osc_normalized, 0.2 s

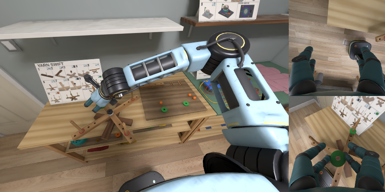R 471 82 250, 48 48 -74, 71 -70 1, 52, tips 19 -34 131, 19 34 131, -19 29 132, -19 -24 130. L 430 517 282, 0 0 -100, 0 -100 0, 112, tips 19 66 131, 19 -66 131, -19 -66 131, -19 66 131. Base. Head -19 46. Camera 129 -24 591, 65 -23 -73, -33 -94 0

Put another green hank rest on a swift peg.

[-0.036, 0.282, 0.027, -0.001, 0.004, 0.043, 0.08, 0.000, 0.000, 0.000, 0.000, 0.000, 0.000, 0.000, 0.000, 0.000, 0.000, 0.000, 0.000, 0.000, 0.000, 0.000, 0.000, 0.000, 0.000, -1.00, 0.000, 0.000, 0.000, 0.000, 0.000, 0.000, 0.000, 0.000, 0.000, 0.000, 0.000, 0.000, 0.000, 0.000, 0.000, 0.000, 0.000]
